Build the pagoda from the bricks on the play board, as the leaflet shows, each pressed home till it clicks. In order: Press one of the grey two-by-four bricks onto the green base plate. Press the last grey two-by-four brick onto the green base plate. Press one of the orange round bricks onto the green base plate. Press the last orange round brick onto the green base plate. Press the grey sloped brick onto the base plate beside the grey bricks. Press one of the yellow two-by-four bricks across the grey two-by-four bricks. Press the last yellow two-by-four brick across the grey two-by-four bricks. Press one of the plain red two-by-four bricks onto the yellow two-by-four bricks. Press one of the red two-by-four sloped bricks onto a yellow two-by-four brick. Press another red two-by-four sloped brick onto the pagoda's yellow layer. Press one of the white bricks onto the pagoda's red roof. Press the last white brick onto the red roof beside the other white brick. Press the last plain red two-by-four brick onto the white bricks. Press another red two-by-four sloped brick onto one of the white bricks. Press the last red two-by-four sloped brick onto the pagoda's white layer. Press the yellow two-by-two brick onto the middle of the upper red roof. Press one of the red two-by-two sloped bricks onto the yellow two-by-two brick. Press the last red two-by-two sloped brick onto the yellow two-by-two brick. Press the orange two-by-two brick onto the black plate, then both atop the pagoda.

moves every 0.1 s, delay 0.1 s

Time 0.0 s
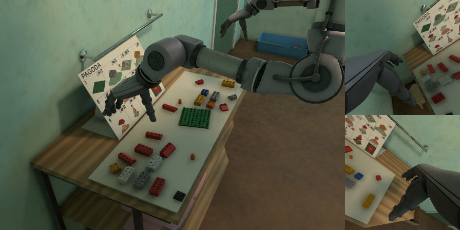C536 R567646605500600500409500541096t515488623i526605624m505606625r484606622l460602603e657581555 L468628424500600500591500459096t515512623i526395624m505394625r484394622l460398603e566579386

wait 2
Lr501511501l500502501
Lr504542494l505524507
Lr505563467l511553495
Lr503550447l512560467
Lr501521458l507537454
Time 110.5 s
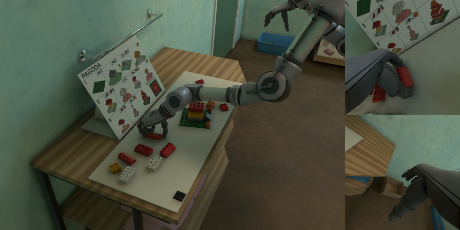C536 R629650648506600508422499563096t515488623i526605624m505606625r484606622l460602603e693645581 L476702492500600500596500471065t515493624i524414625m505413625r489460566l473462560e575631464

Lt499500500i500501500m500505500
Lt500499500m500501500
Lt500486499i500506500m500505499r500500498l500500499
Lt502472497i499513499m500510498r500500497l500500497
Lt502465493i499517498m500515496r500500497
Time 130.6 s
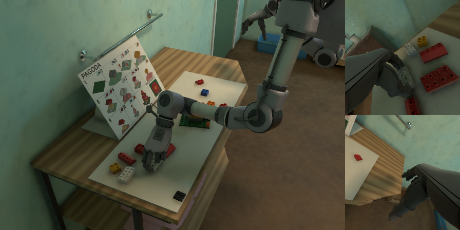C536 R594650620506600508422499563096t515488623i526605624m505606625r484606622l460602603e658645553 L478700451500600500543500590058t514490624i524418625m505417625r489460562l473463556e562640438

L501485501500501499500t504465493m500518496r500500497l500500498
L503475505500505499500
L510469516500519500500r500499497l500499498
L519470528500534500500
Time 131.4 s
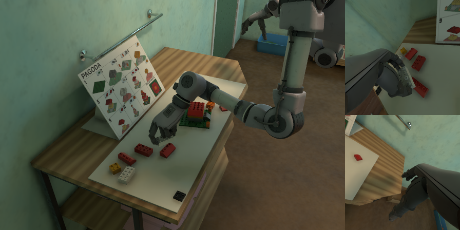C536 R594650620506600508422499563096t515488623i526605624m505606625r484606622l460602603e658645553 L488683468500600500589500546058t514490625i524418625m505418625r488458557l473461552e576640432

L524490538501544500500t504465493r500499499l500499499
L524491538501544500500
L524492538501543500500
L524492538501544500500
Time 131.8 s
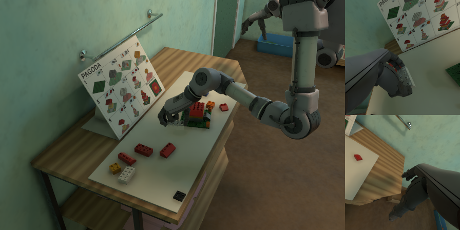C536 R594650620506600508422499563096t515488623i526605624m505606625r484606622l460602603e658645553 L498679483500600500599499485058t515490625i524418625m505418625r488457556l472460551e587640432

L524492538501544499500
L525492538501545499500
L524494538501544499500
L525496539502545499500
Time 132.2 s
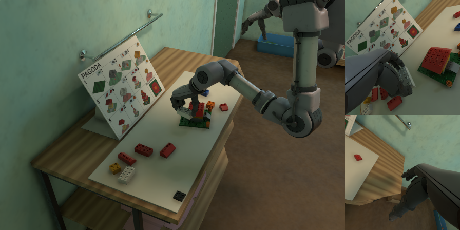C536 R594650620506600508422499563096t515488623i526605624m505606625r484606622l460602603e658645553 L508675498500600499571499430058t515490625i524418625m505418625r488457555l472460551e590640435

L524499539502543499500
L524502538501543499500
L521505535501539499500
L519507530501534499500
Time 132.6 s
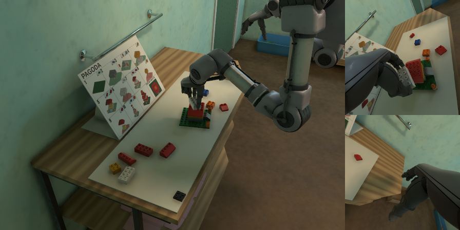C536 R594650620506600508422499563096t515488623i526605624m505606625r484606622l460602603e657645553 L518676514500600499518499402058t515490625i524418625m505418625r488457555l472460551e586643445

L514508522500525499500
L510509516500518499500
L505506509500509499500
hold
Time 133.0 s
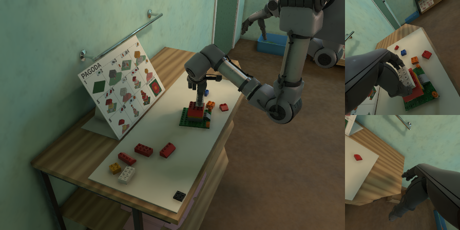C536 R594650621506600508422499563096t515488623i526605624m505606625r484606622l460602603e658645553 L523679522500600499485499401058t515490625i524418625m505418625r488457555l472460551e584645458

hold
L500500500501500500500
L500500500
hold
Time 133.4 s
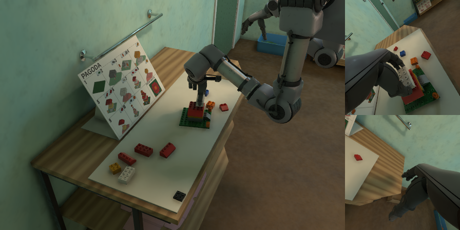C536 R594650620505600508422499563096t515488623i526605624m505606625r484606622l460602603e658645553 L524679523501600500484500401058t515490625i524418625m505418625r488457555l472460551e584645459

hold
hold
L500504499499501500500
L501507498
L501508498
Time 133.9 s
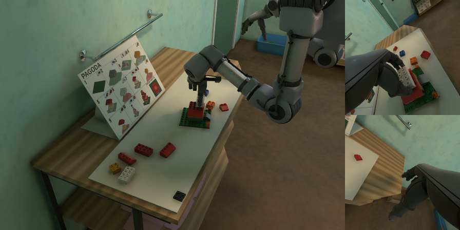C536 R594650620506600508422499563096t515488623i526605624m505606625r484606622l460602603e658645553 L524680522501600499483499401058t515490625i524418625m505418625r488457555l472460551e584645459

L500507499
L500506500
L500504500
L500503500
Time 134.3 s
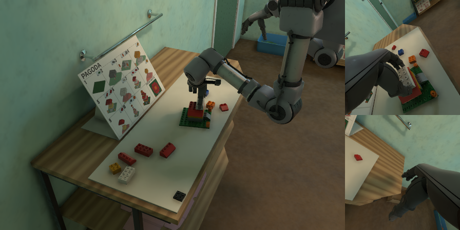C536 R594650620505600508422499563096t515488623i526605624m505606625r484606622l460602603e658645553 L524683522501600499483499401058t515490625i524418625m505418625r488457555l472460551e584645458

L500502500
hold
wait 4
L501504499
L501506498
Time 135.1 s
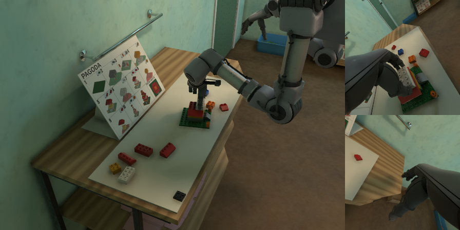C536 R594650620505600508422499563096t515488623i526605624m505606625r484606622l460602603e658645553 L524683522501600499483499401058t515490625i524418625m505418625r488457555l472460551e584645458

L502508498
L502511497
L503512497
L503512497
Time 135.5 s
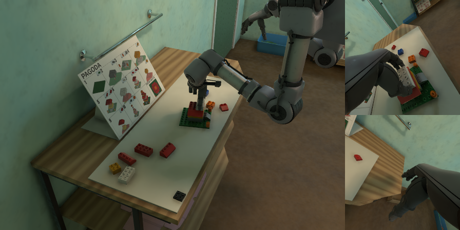C536 R594650621505600508422499563096t515488623i526605624m505606625r484606622l460602603e658645553 L524684522500600500483500401057t515490625i524418625m505418625r488457555l472460551e585645457

L503511497
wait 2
L502508498t501482498i499509499m500509498
L501505498t500499500i500500501m500501500
L501503499t500501500i500499500m500499500
L500501499
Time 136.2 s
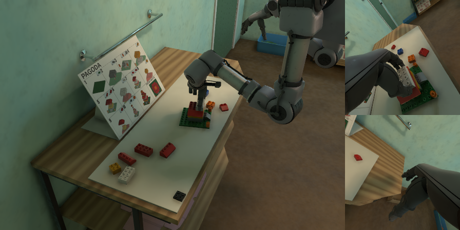C536 R594650621505600508422499563096t515488623i526605624m505606625r484606622l460602603e658645553 L524685522500600500483500401059t515491624i524417625m505417625r488457555l472460551e585645457

L500499500t500501500i500500499
L499497500500500501500i500499500m500499500
L499495500t500504500i500496500m500496500
L499492500t501507500i501492500m500491500r500502505l500501504
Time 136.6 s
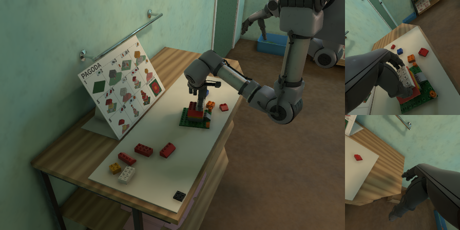C536 R594650620505600508422499563096t515488623i526605624m505606625r484606622l460602603e658645553 L524685522500600499483499401063t515493624i524415625m505415625r488457555l472460551e585645458

L498484498500498500500t500508500i501492500m500491500r500501505
L495476494500493500500t500505500m500495500r500501505l500501505
L483476479500479500500t500501500r500501505l500501504
L471484464500465500500r500501505l500501504
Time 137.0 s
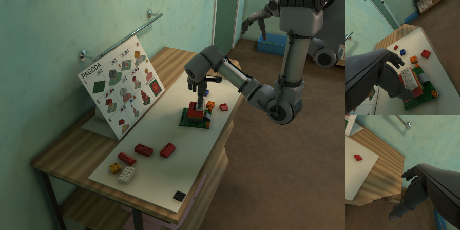C536 R594649621505600508422499563096t515488623i526605624m505606625r484606622l460602603e658645553 L523678521500600499488499401079t515501624i525407625m505406625r488458560l473461555e584645457

L464493454500457500500r500501504
L463502454500455500500
L463507456500455501500
L463508456500455501500
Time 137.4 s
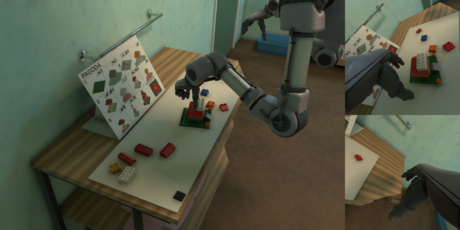C536 R594650620505600508422499563096t515488623i526605624m505606625r484606622l460602603e658645554 L510674504501600499542499409079t515500624i525406625m505406625r489460566l473462559e580641434

L464508455500456501500
L462508454499454501500
L462508454499454502500
L463509456499455502500
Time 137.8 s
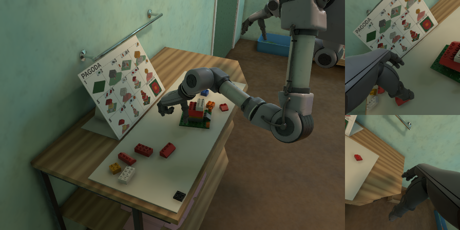C536 R594650620505600508422499563096t515488623i526605624m505606625r484606622l460602603e658645554 L494677486502600500588499453079t515500624i525406625m505406625r489460566l473462559e577635421

L463510455499455501500
L462510453499454501500
L462510454498454501500
L462511454498454501500
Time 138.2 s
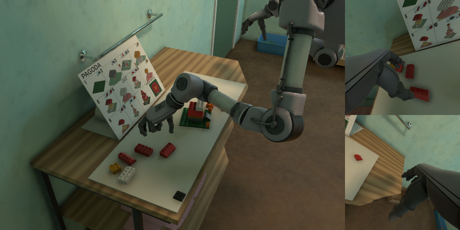C536 R594650620505600508422499563096t515488623i526605624m505606625r484606622l460602603e658645553 L479681467501600501599499515079t515500624i525406625m505406625r489460566l473462559e569633420

L463513455499454500500
L464514455499455500500
L467516459498460500500
L473517467498466500500
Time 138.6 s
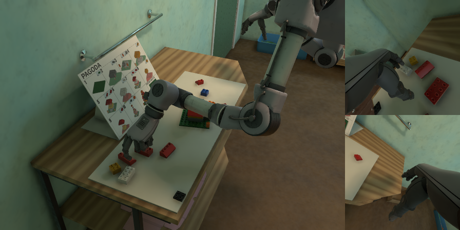C536 R594650620505600508422499563096t515488623i526605624m505606625r484606622l460602603e658645553 L464686448500600501569499572079t515500624i525406625m505406625r489460566l473462559e554633426

L482518476499475500500
L489517485499485500500
L496512493499493500500
hold
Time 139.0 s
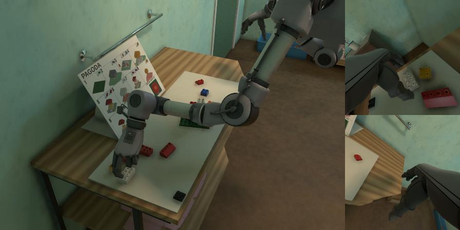C536 R594650620505600508422499563096t515488623i526605624m505606625r484606622l460602603e658645553 L455692437500600500539500592079t515500624i525406625m505406625r489460566l473462559e543632435

hold
hold
hold
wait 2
L500509500t500497500i500504500m500504500
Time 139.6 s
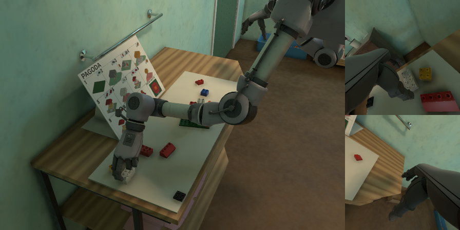C536 R594650620505600508422499563096t515488623i526605624m505606625r484606622l460602603e658645553 L455694437500600499537500593079t515500624i525406625m505406625r489460566l473462559e542632436

L500517500t500495500i499506500m500505500
L500517500t500495500m500505500
L500511500t500495500i499505500m500505500
L500505500t500495500i499505500m500505500
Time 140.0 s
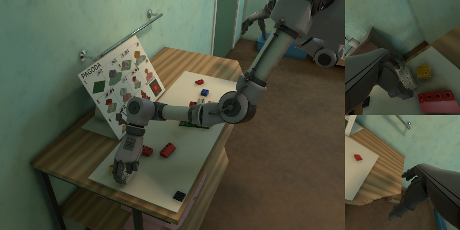C536 R594650621506600508422499563096t515488623i526605624m505606625r484606622l460602603e658645553 L455699437500600499537500593070t515496624i524412625m505411625r489460566l473462559e542633439

Lt500496500i499505500m500505500
Lt500496500i499505500m500505500
Lt500501500i500501500m500505500
Lt500493500i500503500m500502500
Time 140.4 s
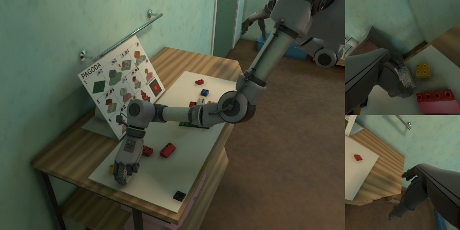C536 R594650620505600508422499563096t515488623i526605624m505606625r484606622l460602603e658645553 L455700437500600499537500593061t515493624i524416625m505416625r489460566l473462559e542633440

Lt501479499i499508500m500507499r500500498l500500498
Lt502466494i499515498m500512497r500500497
Lt502466494i499517498m500515497l500500497
Lt503466493i499519497m500517496r500500497
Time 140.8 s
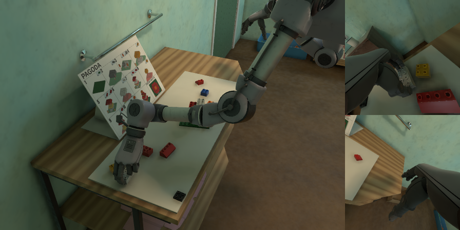C536 R594650620505600508422499563096t515488623i526605624m505606625r484606622l460602603e658645553 L455700437500600499537500593058t515490625i524417625m505417625r489460564l473462558e542633440

L500498500m500518496r500500497l500500498
L500494500l500500498
L501485501500502500500r500500497l500500498
L504475505500506500500
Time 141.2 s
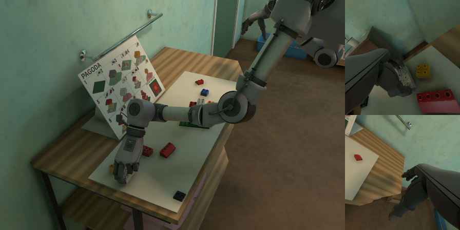C536 R594650620506600508422499563096t515488623i526605624m505606625r484606622l460602603e658645553 L455699437500600499537500593058t514490625i524418625m505417625r489460561l473462555e542633439

L513470520501519500500m500517496r500499497l500499498
L524471535500533500500
L532478543500542500500
L534484546500545499500t504466493r500499499l500499499
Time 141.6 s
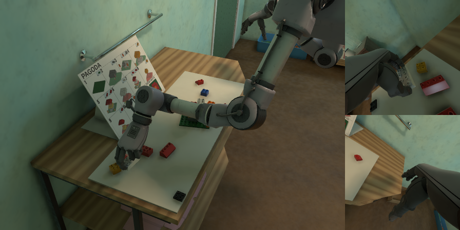C536 R594650620505600508422499563096t515488623i526605624m505606625r484606622l460602603e658645553 L460688445499600499559501581058t514490625i524418625m505417625r488459557l473461553e550633430

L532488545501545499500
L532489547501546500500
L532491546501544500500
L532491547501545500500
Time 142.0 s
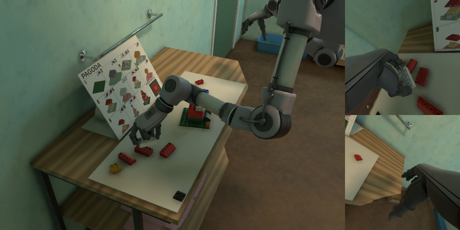C536 R594650620506600508422499563096t515488623i526605624m505606625r484606622l460602603e658645553 L474682464500600499596501529058t515490625i524418625m505417625r488458556l472460552e565634423

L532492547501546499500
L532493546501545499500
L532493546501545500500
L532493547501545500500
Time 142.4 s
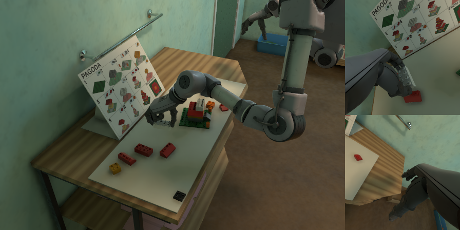C536 R594650620506600508422499563096t515488623i526605624m505606625r484606622l460602603e658645553 L487678483500600499594500466058t515490625i524418625m505417625r488458556l472460552e573636423

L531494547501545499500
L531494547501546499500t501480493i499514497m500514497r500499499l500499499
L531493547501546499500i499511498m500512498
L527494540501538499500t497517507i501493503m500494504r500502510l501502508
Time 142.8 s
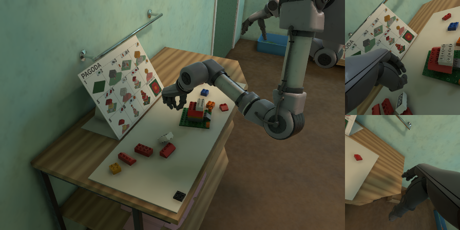C536 R594650620506600508422499563096t515488623i526605624m505606625r484606622l460602603e657645553 L500676501499600499555500417003t518455617i522438622m505436621r488458556l472460551e575640431

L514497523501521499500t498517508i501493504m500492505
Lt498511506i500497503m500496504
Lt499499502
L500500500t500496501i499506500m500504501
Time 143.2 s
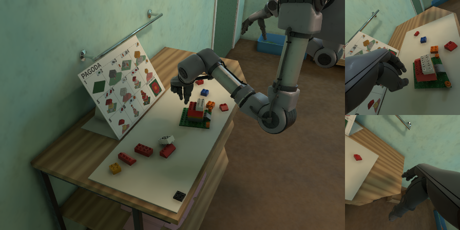C536 R594650621506600508422499563096t515488623i526605624m505606625r484606622l460602603e658645553 L507674512499600500523500403018t515467624i522434626m505434625r489460565l473462559e574642441

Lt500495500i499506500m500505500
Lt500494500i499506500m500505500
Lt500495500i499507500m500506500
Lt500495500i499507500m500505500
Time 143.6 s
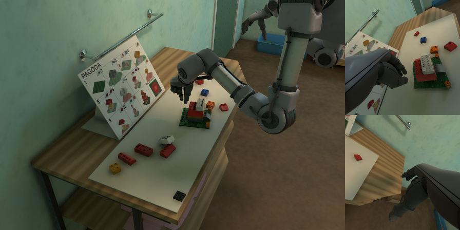C536 R594650620506600508422499563096t515488623i526605624m505606625r484606622l460602603e658645553 L507674512500600500523500403006t515461625i521442626m505440625r489460566l473462559e573642441

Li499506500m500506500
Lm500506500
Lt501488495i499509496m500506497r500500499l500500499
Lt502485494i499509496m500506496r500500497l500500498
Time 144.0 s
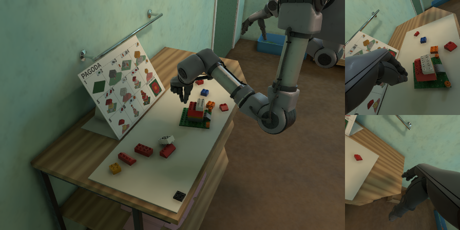C536 R594650620506600508422499563096t515488623i526605624m505606625r484606622l460602603e658645553 L507674512500600500524500403000t515458625i521448626m505447626r489460566l473462559e573642441

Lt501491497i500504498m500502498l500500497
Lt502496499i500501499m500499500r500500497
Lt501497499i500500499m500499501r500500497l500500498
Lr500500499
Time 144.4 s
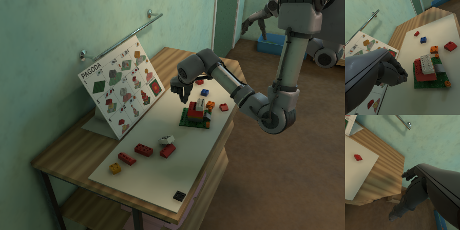C536 R594650620506600508422499563096t515488623i526605624m505606625r484606622l460602603e658645553 L507674512500600500524500403000t514459625i521450625m505449624r489460563l473462556e573642441

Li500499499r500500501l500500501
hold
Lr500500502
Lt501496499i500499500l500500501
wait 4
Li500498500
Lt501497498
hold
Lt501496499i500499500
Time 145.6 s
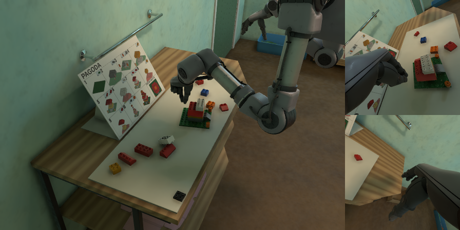C536 R594650620505600508422499563096t515488623i526605624m505606625r484606622l460602603e658645553 L507674512500600500524500403000t514459625i521450625m505448625r489460564l473462558e573642441

Lt501494498m500501499r500500499l500500499
Li500497501
Lt500501500i501490502
Lt500517503i502476504m500511485
Lt497537503i503462502m500513466r500500501l500500501
